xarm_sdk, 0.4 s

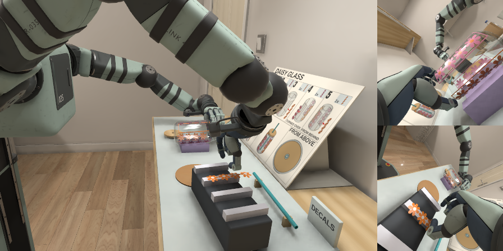R 510 -215 102, 4 2 -100, -11 99 2, 22, tips 14 15 90, 13 64 92, 5 37 62, -8 34 55. L 557 83 67, -2 -74 -67, -1 68 -74, 60, tips 15 -4 105, 18 -76 105, 4 -75 105, -10 -72 102. Base. Camera 342 -687 356, 16 93 -32, 99 -16 3
right.set_servo_cartesian([510.3, -215.1, 101.7, 179.1, 2.5, -173.4])
right.set_gripper_position(237)
right.move_thumb(13.6, 15.2, 90.5)
right.move_index(13.3, 63.8, 91.9)
right.move_middle(5.5, 36.7, 61.9)
right.move_ring(-8.3, 34.1, 55.2)
left.set_servo_cartesian([556.8, 83.3, 66.6, -132.5, -1.1, 179.3])
left.set_gripper_position(628)
left.move_thumb(14.9, -3.7, 104.8)
left.move_index(17.5, -76.5, 105.2)
left.move_middle(3.6, -75.2, 105.0)
left.move_ring(-10.3, -71.9, 102.0)
base.move(0.0, 0.0, 0.0)

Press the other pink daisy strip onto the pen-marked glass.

right.set_servo_cartesian([510.6, -245.0, 98.9, 180.0, -0.4, -172.4])
right.set_gripper_position(238)
right.move_thumb(13.9, 15.4, 90.2)
right.move_index(13.1, 63.9, 91.9)
right.move_middle(5.5, 36.7, 61.1)
right.move_ring(-8.3, 34.0, 54.9)
left.set_servo_cartesian([557.7, 84.0, 63.6, -128.7, -1.5, 177.7])
left.set_gripper_position(466)
left.move_thumb(15.4, -19.1, 103.6)
left.move_index(16.1, -64.5, 105.3)
left.move_middle(3.6, -75.0, 105.0)
left.move_ring(-10.3, -71.7, 101.9)
base.move(0.0, 0.2, 0.0)
